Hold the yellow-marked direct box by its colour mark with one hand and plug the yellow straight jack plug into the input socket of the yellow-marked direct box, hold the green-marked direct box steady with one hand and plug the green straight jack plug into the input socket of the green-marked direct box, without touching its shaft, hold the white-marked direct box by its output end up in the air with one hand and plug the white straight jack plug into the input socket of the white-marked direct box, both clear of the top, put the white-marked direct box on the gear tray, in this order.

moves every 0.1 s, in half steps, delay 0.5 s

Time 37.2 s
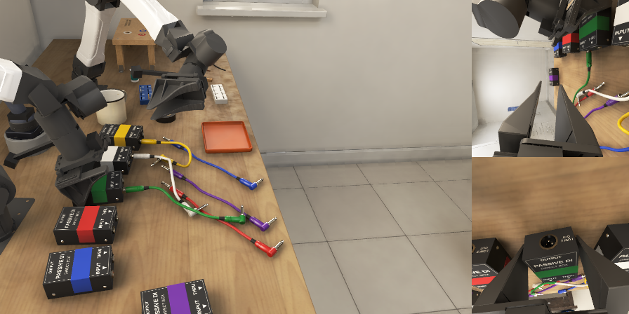C534 R421637406531594511482495598075 L455601429479528406518595525027

R486474580502516464500 L476586537570484511500
R484492589504520459500 L482568532559484509500
R484500589504518459500 L489546522541486504500
R485500575505512464500 L495528512526492501500
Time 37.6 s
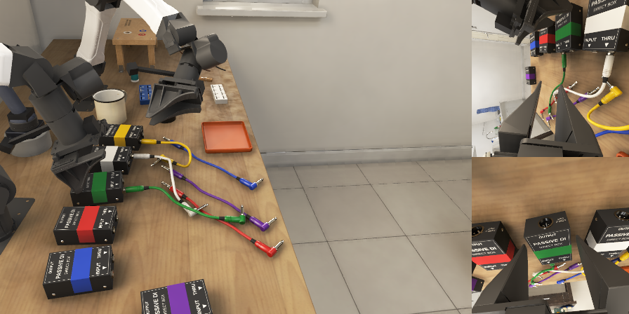C534 R422627407534593511482495598075 L453609433481552417511585551027

R488500556504508474500 L497514503513496501500
R493500536504504483500
hold
R500500506
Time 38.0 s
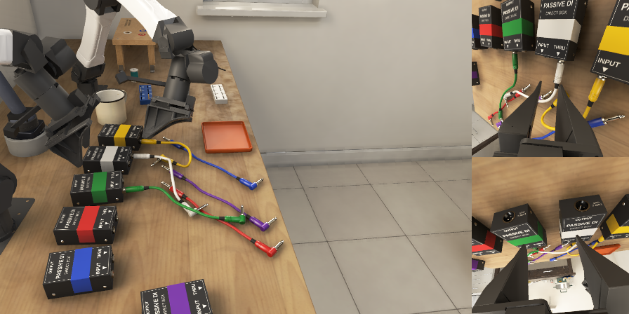C534 R418623424559581507493497600075 L448625441484583447498553585027

hold
hold
R506508502500500503500 L495516493
R511520502499500507500 L492528488500500503500
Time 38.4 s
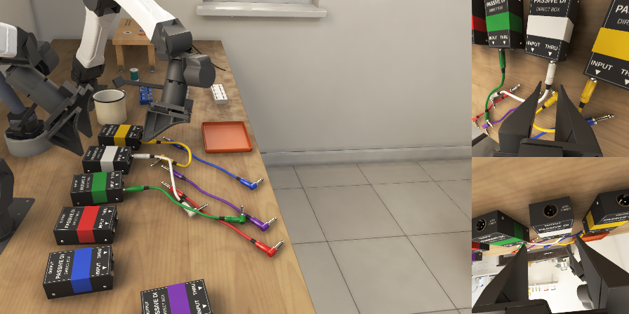C534 R417623432569572506496495600075 L448626441485586451496549587027

R515530505499500510500 L491536486
R516536506499502510500 L491536486
R509542505 L493532486
R503546503500500503500 L493530486
R500540500 L495528490
R499530502 L495526490
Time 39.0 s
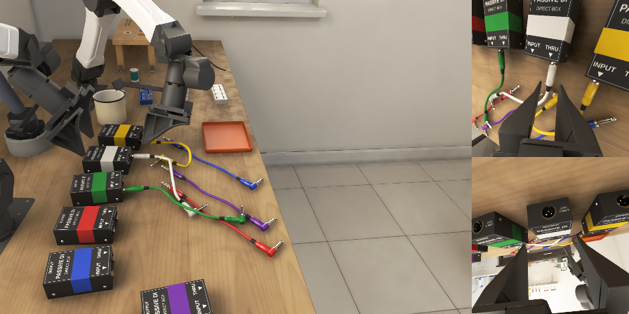C534 R418625432567574506497495600075 L447629439484586451496549587027

R500518503 L497518495
R500510500
hold
R498504499499500502496
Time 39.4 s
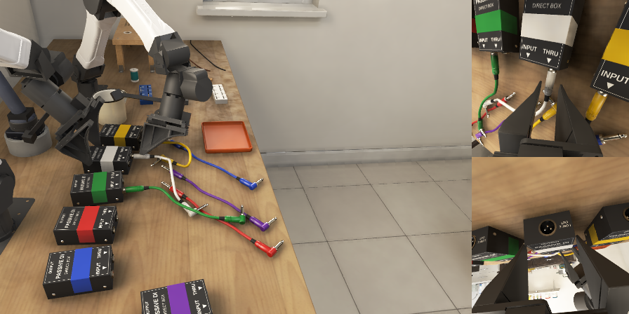C534 R420632433564576506498495600075 L446634437484585451496550587027

hold
R498504499499500502484
R499502502
R499500502502500501500 L499508502502498501473
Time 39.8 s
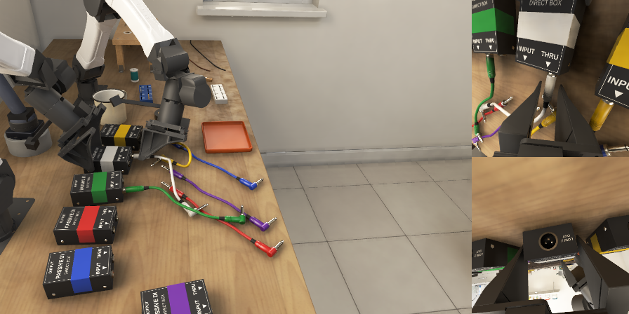C534 R420635434565576506497495600075 L446636436484585450496550587027

L500504500500498500500
R499498502 L498500499
L497500503
hold
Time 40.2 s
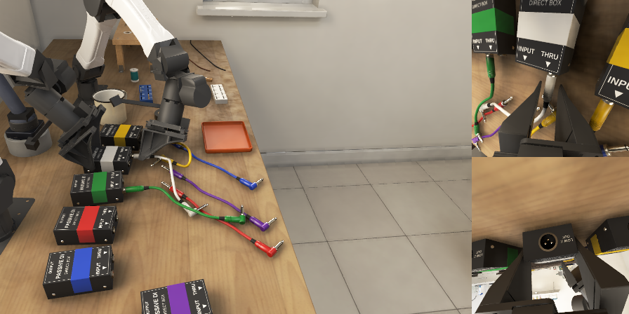C534 R420636434564576506498495600065 L446636436484585450496550587027

L500500503501500498500
hold
hold
hold
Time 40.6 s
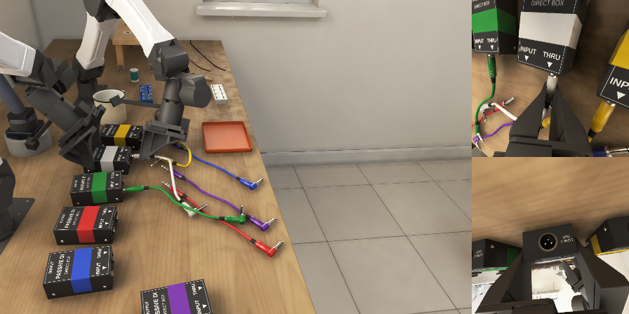C534 R420636434564576506497495600065 L446636436484585449495551586012

R512470508504502495500 L504478501
R522440514508502491500 L510454501498500499500
R529414515509502489500 L513430498
R531406516 L514422499
R528414516 L511434499
R517436517509500492500 L516454500498500496500
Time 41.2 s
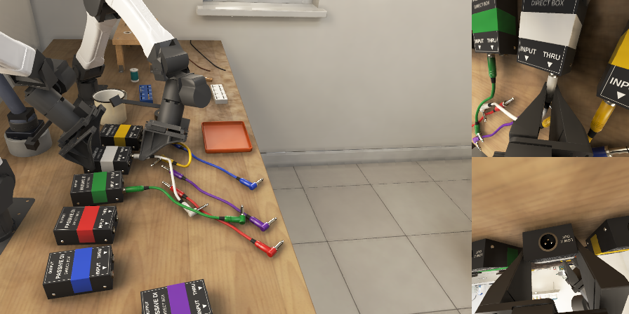C534 R420635434564576506497495600065 L446636435484585450496550586012

R478472513506494508500 L559474496496492478500
R441500507502488523500 L613484492490482457500
R415516500498482536500 L655480492489476440500
R398520499496476544500 L690470495485470429500
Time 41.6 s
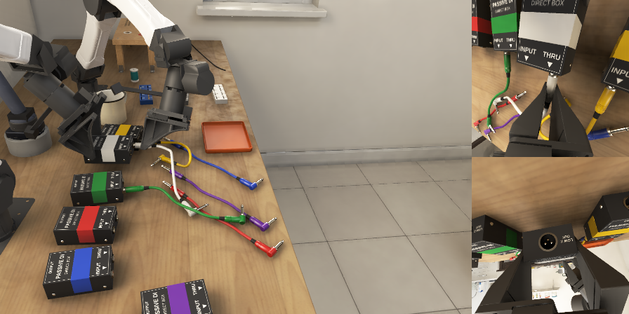C534 R422626433565576505498495600065 L449626435484585449496551586012

R399520497495476546500 L700468499485470429500
R403520498 L704470500
R413518499496478541500 L704472500485474434500
R433514500498480533500 L687476498486476440500
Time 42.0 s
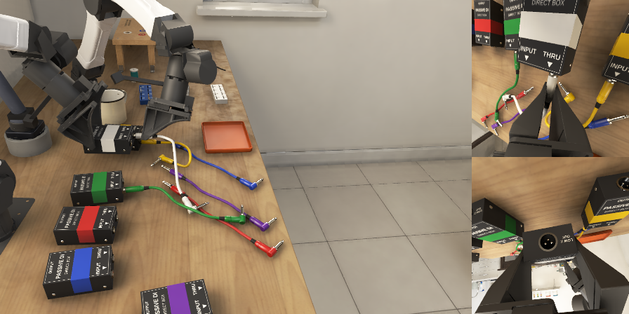C534 R422621434564577505498495600065 L450621436485585450495550586012

R478498507502490513500 L612478494488490471500
R542474507506508481500 L496484489493510515500
R550468506510514474500 L460492482490516526500
R530472508510508479500 L480494480481510515500
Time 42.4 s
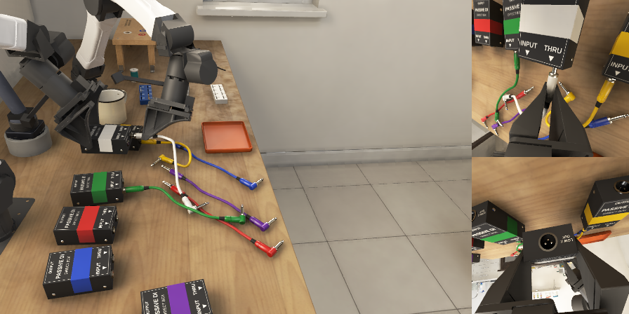C534 R420621434563578506497495600065 L451621436486586450496549587012

R519480509 L499492467466506502500
R525484508 L499496459457504497500
R523484510507502492500 L488502465463504497500
L478500473471504496500
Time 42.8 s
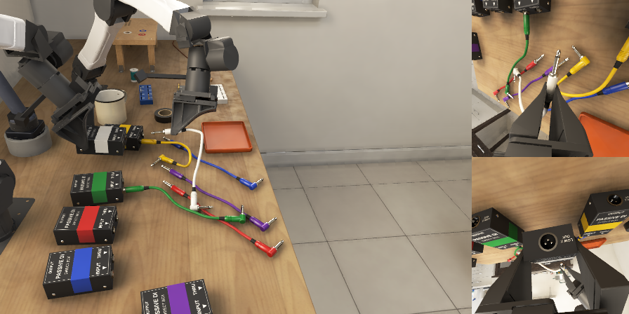C534 R420621434561579507495495600065 L465617436493583445497555583012

R513484509 L485494484481502497500
hold
hold
L495492496
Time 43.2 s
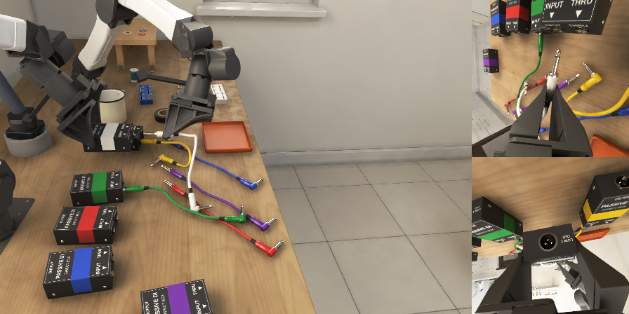C534 R423620434566575506497494600065 L462617431485571431497569572012

hold
L492490493497498497500
L491490489497496495500
L488492492
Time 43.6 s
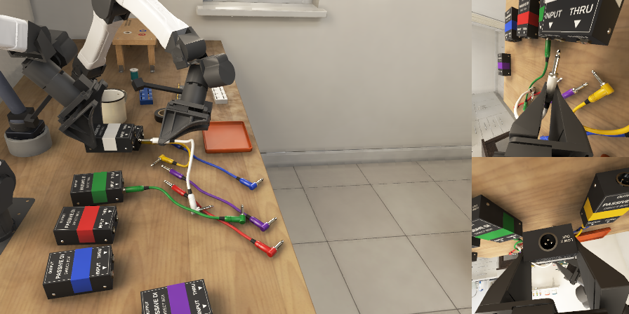C534 R424620434566575506498494600065 L460619428485562423498578563012

L487492494
L481492497498502499500
L477494496500502500500
L474494496499502502500
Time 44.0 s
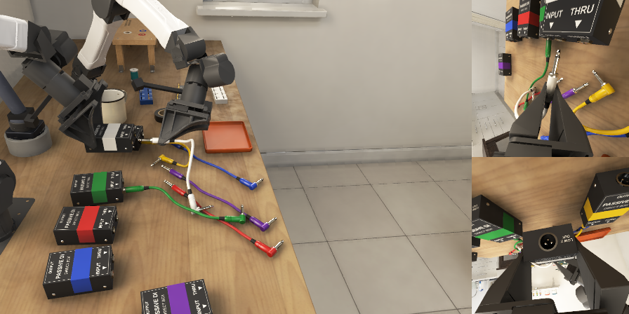C534 R424620434566575506498494600065 L459619427485562423498578563012

L474492496
L481490497
hold
L483492496499504504500
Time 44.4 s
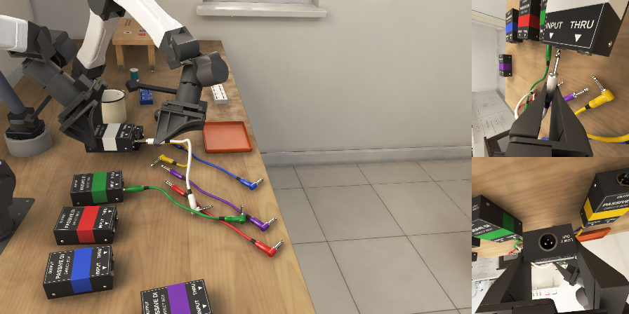C534 R424620434566575506498494600065 L456619427487562423499578563012

hold
hold
R555456510512512471500 L423488497500516524500
R596428512516522451500 L364486498502526544500
